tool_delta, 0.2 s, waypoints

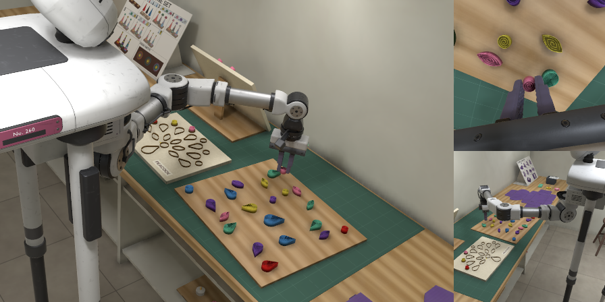R 291 981 1415, 0 100 0, -96 0 27, 18. Base. Camera 1843, 6 55 83, 99 -11 0

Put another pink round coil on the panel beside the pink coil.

R482547492500501502496 B500500500
